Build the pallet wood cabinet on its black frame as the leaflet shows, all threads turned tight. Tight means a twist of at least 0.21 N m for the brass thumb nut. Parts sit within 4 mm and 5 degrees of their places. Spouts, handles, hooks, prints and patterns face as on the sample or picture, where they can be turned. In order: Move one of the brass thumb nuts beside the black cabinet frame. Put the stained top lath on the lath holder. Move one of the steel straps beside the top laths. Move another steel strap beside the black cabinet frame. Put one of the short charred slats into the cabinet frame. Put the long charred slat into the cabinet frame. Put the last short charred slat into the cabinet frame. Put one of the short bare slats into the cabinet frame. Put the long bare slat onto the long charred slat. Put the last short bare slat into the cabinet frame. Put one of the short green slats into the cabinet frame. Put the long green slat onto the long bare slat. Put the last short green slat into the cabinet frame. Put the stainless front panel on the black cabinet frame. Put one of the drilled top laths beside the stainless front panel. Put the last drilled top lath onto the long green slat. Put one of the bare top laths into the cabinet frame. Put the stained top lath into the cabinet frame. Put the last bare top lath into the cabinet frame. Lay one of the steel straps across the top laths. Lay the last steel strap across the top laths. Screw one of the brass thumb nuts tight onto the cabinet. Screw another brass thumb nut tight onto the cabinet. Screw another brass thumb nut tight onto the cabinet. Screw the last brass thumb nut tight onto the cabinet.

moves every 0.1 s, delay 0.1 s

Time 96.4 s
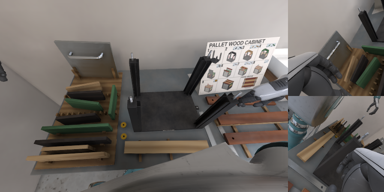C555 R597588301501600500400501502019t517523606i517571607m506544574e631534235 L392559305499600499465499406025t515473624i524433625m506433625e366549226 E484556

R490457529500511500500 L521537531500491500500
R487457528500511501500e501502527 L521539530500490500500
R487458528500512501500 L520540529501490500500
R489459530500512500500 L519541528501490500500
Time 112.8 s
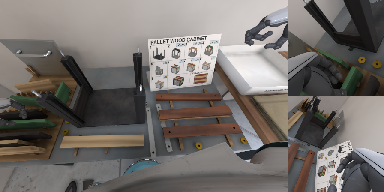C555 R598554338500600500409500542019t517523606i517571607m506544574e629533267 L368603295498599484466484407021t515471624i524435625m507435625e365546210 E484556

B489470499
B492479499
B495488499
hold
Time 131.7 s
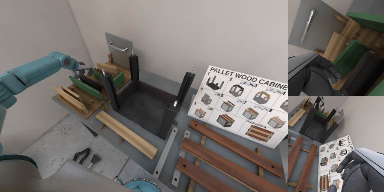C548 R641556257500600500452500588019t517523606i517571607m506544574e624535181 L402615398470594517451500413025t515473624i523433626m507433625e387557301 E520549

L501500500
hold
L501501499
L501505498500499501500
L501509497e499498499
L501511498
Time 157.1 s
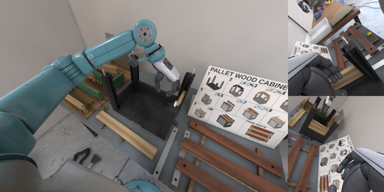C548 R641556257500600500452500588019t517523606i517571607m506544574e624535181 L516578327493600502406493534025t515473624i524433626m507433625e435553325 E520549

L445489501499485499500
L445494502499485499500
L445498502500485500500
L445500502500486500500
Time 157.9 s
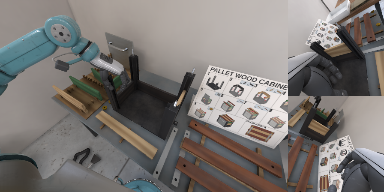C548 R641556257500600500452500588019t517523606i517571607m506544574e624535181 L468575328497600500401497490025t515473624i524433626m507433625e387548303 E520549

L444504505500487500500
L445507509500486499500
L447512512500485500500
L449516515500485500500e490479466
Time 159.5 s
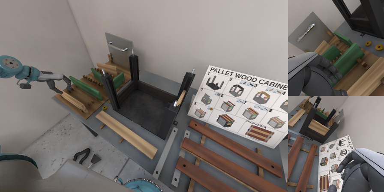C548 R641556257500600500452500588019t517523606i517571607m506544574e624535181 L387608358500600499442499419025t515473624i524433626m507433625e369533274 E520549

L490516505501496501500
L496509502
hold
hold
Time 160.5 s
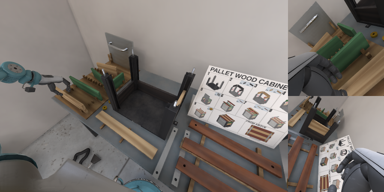C548 R641556257500600500452500588019t517523606i517571607m506544574e624535181 L382614360499600500446499416025t515473624i524433626m507433625e369536277 E520549

L500512499
L500510500
L500508500
L500505500
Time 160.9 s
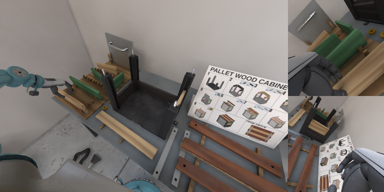C548 R641556257500600500452500588019t517523606i517571607m506544574e624535181 L383619360499600500446499416025t515473624i524433626m507433625e370538279 E520549

hold
hold
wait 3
Re500499500 Le499505498
hold
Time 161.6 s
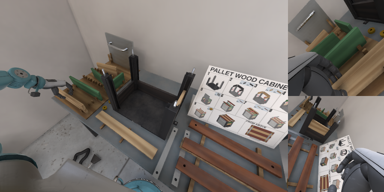C548 R641556257500600500452500588019t517523606i517571607m506544574e624535181 L383620360499600500446499416025t515473624i524433626m507433625e370538279 E520549

hold
Re501500500 Le499504498
hold
hold
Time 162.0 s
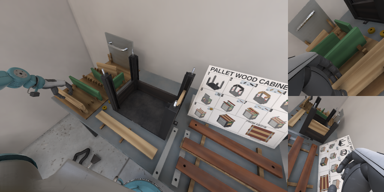C548 R641555257500600500452500588019t517523606i517571607m506544574e623535181 L382620360499600500446499416025t515473624i524433626m507433625e370539278 E520549

hold
hold
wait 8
Lt500496500i500504500m500503500
Lt500494500i500506500m500505500
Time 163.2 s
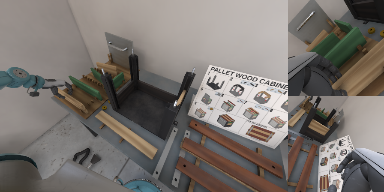C548 R641555257500600500452500588019t517523606i517571607m506544574e623534181 L383620360499600500446499416025t515473624i524434626m507433625e370540277 E520549

Li500506500
Lt500495500i500506500m500505500
Lt500496500i500506500m500505500
Lt500498500i500501500m500505500
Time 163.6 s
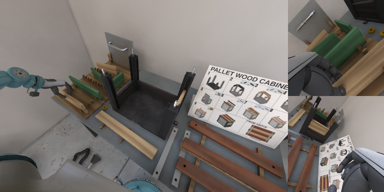C548 R641555257500600500452500588019t517523606i517571607m506544574e623534181 L383620360499600500446499416012t515467625i524440626m507439625e370540277 E520549

Lt500501500m500505500
Lt501493498i499505498m500502499
Lt501484495i498510497m499504497
Lt502477491i498512496m499507495
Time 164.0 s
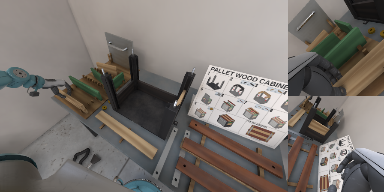C548 R641555257500600500452500588019t517523606i517571607m506544574e623534181 L383620360499600500446499416010t515467625i524442626m507442626e370540277 E520549

L500498500t502478492m499508496
L500491500
L500483500i497512495
L502476500
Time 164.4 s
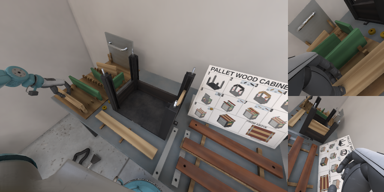C548 R641555257500600500452500588019t517523606i517571607m506544574e624534181 L383617360499600500446499416009t515466624i524442626m506442625e369539277 E520549

L506471499
L515464497
L523458496
L528455495
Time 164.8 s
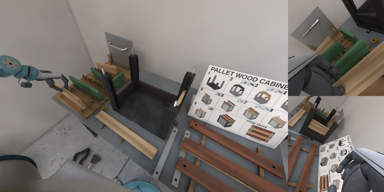C548 R641555257500600500452500588019t517523606i517571607m506544574e624534181 L387604359499600500446499416008t514466624i523442626m506442625e368537272 E520549

L529454494
L530454494
L531454495
L531454495
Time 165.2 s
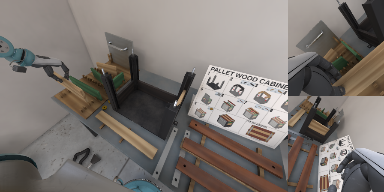C548 R641555257500600500452500588019t517523606i517571607m506544574e624534181 L400584356499600500446499416008t514466624i523442626m506442625e367533268 E520549

L531455495
L532456495
L534456496
L535457497
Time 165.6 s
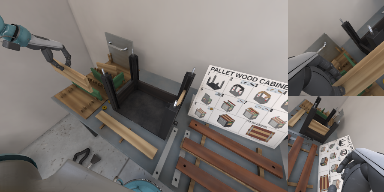C548 R641555257500600500452500588019t517523606i517571607m506544574e624534181 L413565354499600500446499416008t514466624i523442626m506442625e368533272 E520549

L537459497
L539461499
L541464501500500499500e521501543
L545471504e526498543
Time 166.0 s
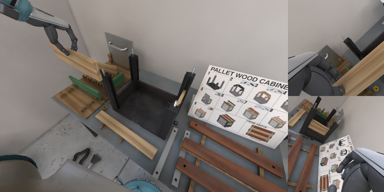C548 R641555257500600500452500588019t517523606i517571607m506544574e624535181 L430547353499600500446499416008t514466624i523443625m506442625e373535285 E520549

L548477507e531495543
L551484510e534496541
L553489511e536495537
L553493511e538493533
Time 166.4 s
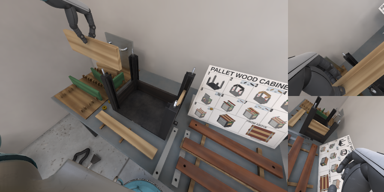C548 R641555257500600500452500588019t517523606i517571607m506544574e623534181 L451538356500600500446499416008t514466624i523442625m506442625e387534304 E520549

L553494511e539493529
L554495510e541493526
L554497510e541493522
L554498511e543493519
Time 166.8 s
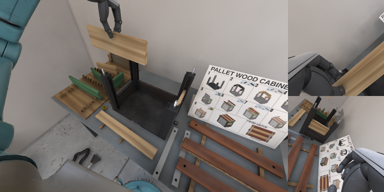C548 R641555256500600500452500588019t517523606i517571607m506544574e623534181 L474536360499600499446499416008t514466624i523443625m506442625e404530317 E520549

L554500511e545492516
L554503511e543494512
L552507512
L551514513
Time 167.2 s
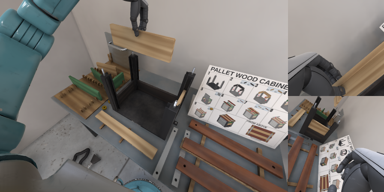C548 R641555257500600500452500588019t517523606i517571607m506544574e623534181 L497537365499600499446499416008t514466624i523443625m506442625e424527324 E520549

L547519514
L538525512
L528528509
L515527505
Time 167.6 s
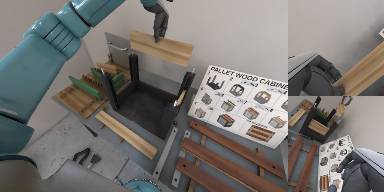C548 R641555257500600500452500588019t517523606i517571607m506544574e623534181 L516545370499600500446499416008t514466624i523443625m506441625e441528326 E520549

L506522502
L501513501
L500504500500501499500
hold
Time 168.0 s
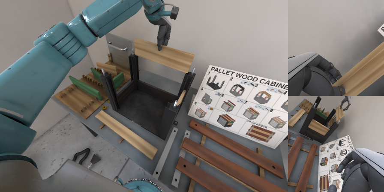C548 R641555257500600500452500588019t517523606i517571607m506544574e623534181 L519553371500600500446500416008t514466624i523443625m506441625e443533326 E520549

hold
hold
L500500500500498500500
L500500500501497500500
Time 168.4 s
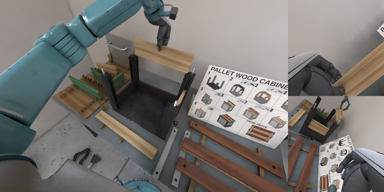C548 R641555257500600500452500588019t517523606i517571607m506544574e623534181 L519553371500600500446500416008t514466624i523443625m506441625e443534326 E520549

L500501500501497500500
L500503500
L500505500
L500506500
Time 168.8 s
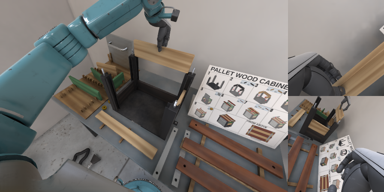C548 R641555257500600500452500588019t517523606i517571607m506544574e623534181 L519555371500600501449501414008t514466624i523443625m506441625e443534326 E520549

L500505500
L500504500
hold
hold
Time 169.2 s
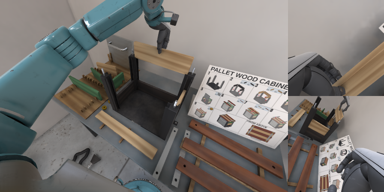C548 R641555257500600500452500588019t517523606i517571607m506544574e623534181 L519557371500600501449501414008t514466624i523443625m506442625e442536326 E520549

hold
L500509500
L500520500e494508500
L500533500
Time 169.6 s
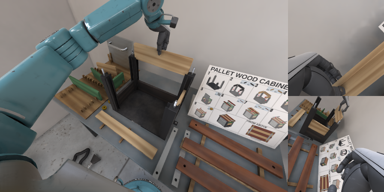C548 R641555257500600500452500588019t517523606i517571607m506544574e623534181 L519560371500600501449501414008t514466624i523443625m506442625e442537326 E520549

L500542499
L499548499
L499547500
L500545500
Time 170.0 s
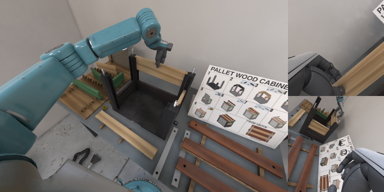C548 R641555257500600500452500588019t517523606i517571607m506544574e623534181 L519578371500600501449501414008t514466624i523442625m506442625e439545326 E520549

L500541500e497518497
L500531500e498512497
L500521500e499508498
L500513499
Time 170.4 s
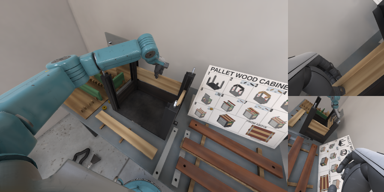C548 R641555257500600500452500588019t517523606i517571607m506544574e623535181 L519594371500600501449501414008t514466624i523442625m506441625e438554325 E520549

L499509500
L500504501
L500501500
hold
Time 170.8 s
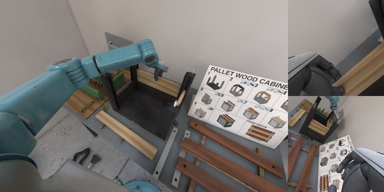C548 R641555257500600500452500588019t517523606i517571607m506544574e623534181 L519598371500600501449501414008t514466624i523443625m506441625e437556324 E520549

hold
Lt503484495i499509497m500507497
L500499500t501495499i500503499m500502499
Lt500501500i500499500m500499500
Lt500501500i499499500
Lt500501500i499498500m500498500
Lt500502500i500498500m500498500
Lt500505500i500494500m500495500
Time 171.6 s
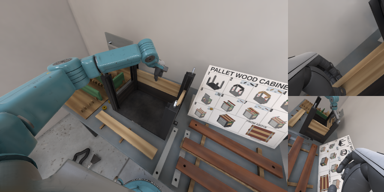C548 R641555257500600500452500588019t517523606i517571607m506544574e623534181 L519597371500600501449501414013t514468625i523440626m506440625e437555324 E520549

Lt501504500
Lt501502500i501497500
L500498500i501499500
L500491500t500501500i501498500m500498500
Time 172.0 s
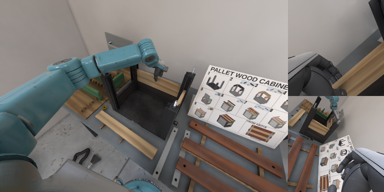C548 R641555257500600500452500588019t517523606i517571607m506544574e623534181 L519597371500600501449501414022t515472625i523435626m506435625e437555325 E520549

L498482500
L491475499500499500500
L481472498500497500500
L469473496500495500500
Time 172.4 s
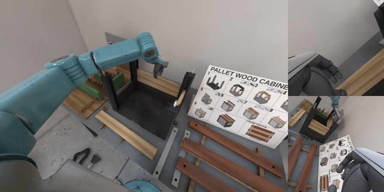C548 R641555257500600500452500588019t517523606i517571607m506544574e623534181 L517591371500600501449501414024t515473625i524433626m506433625e436553325 E520549

L458475495499494500500
L452478495499493500500
L450481497500493500500e459490490
L450485500500494501500e461489488
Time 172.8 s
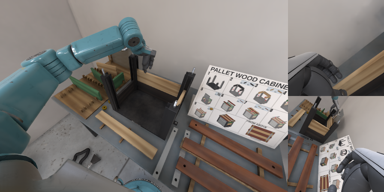C548 R641555257500600500452500588019t517523606i517571607m506544574e623534181 L501580369501600501457501410025t515473625i524433626m506433625e422549324 E520549

L450489504499494501500
L451495511499494500500
L452502518500495500500
L454509526500495500500
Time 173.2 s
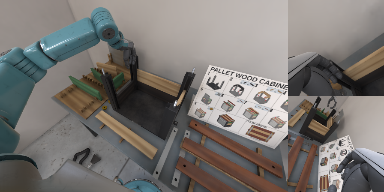C548 R641555257500600500452500588019t517523606i517571607m506544574e623534181 L479575371500600500466500406025t515473625i524433626m506433625e406546318 E520549

L458515529499495501500
L464522528500496501500
L470526525501497500500
L480526517
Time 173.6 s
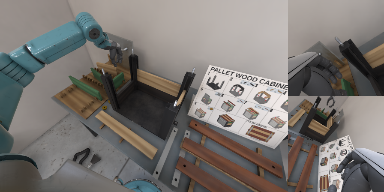C548 R641555257500600500452500588019t517523606i517571607m506544574e623534181 L461581383500600500472500404025t515473625i524433626m506433625e399547314 E520549

L490521509500499500500
L496512503e498499499
Le499497500
hold
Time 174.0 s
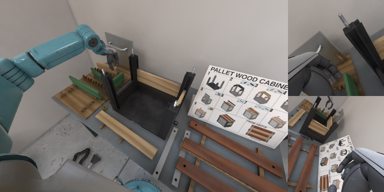C548 R641555257500600500452500588019t517523606i517571607m506544574e623534181 L455590388500600500474500404025t515473625i524433626m506433625e398549312 E520549

hold
hold
B501507497
B504518491
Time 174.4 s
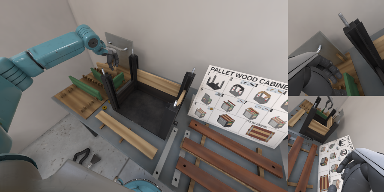C548 R641555257500600500452500588019t517523606i517571607m506544574e623534181 L455590388500600500474500404025t515473625i524433626m506433625e398549312 E520549

B507531485
B509542481
B511550477
B513556474
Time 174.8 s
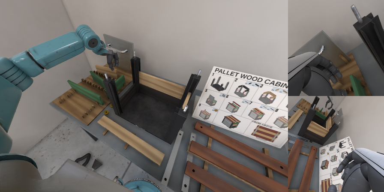C548 R641555257500600500452500588019t517523606i517571607m506544574e626534181 L455590388500600500474500404025t515473625i524433626m506433625e399549310 E520549

B514559472
B514559471
B514557473
B512551476
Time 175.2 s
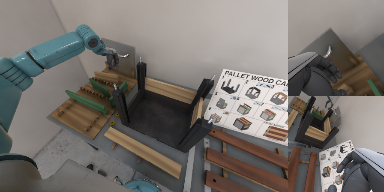C548 R641555257500600500452500588019t517523606i517571607m506544574e627534180 L455590388500600500474500404025t515473625i524433626m506433625e400549310 E520549

B510543479
B508534483
B505522489
B502510496
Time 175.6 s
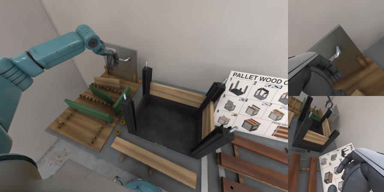C548 R641555257500600500452500588019t517523606i517571607m506544574e625534180 L455590388500600500474500404025t515473625i524433626m506433625e399549311 E520549

hold
hold
hold
hold
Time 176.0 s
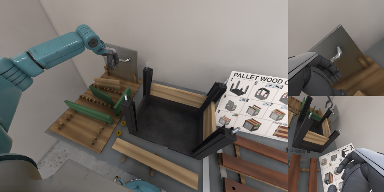C548 R641555257500600500452500588019t517523606i517571607m506544574e623534181 L455590388500600500474500404025t515473625i524433626m506433625e398549313 E520549

hold
hold
L497493501
L493487502
L485487504500499500500
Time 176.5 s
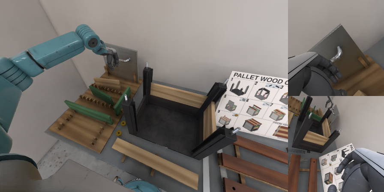C548 R641555257500600500452500588019t517523606i517571607m506544574e623534181 L455589388500600500474500404025t515473625i524433626m506433625e398549312 E520549

L478492506500498500500
L473503507500498500500
L471515508500497500500
L473529508500497500500
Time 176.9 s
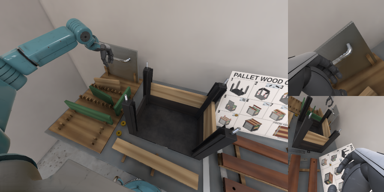C548 R641555257500600500452500588019t517523606i517571607m506544574e623534181 L446586390500600500476500403025t515473625i524433626m506433625e395548311 E520549

L477539507500497500500
L483545505500497501500
L490544503500497501500
L496536501500498500500
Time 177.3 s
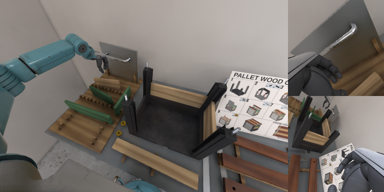C548 R641555257500600500452500588019t517523606i517571607m506544574e624534181 L436601394500600500480500402025t515473625i524433626m506433625e393552308 E520549

L498525500
L500513500
hold
L500500500
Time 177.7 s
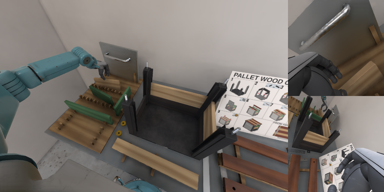C548 R641555257500600500452500588019t517523606i517571607m506544574e624534181 L435613394500600500482500402025t515473625i524433626m506433625e394556308 E520549

L500500500
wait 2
L500505500e499497499
L499510499
L499511499
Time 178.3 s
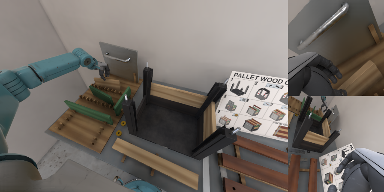C548 R641555257500600500452500588019t517523606i517571607m506544574e623534181 L435614394500600500482500402025t515473625i524433626m506433625e394556308 E520549

L499512499
L500511500
L500508500
L500504500
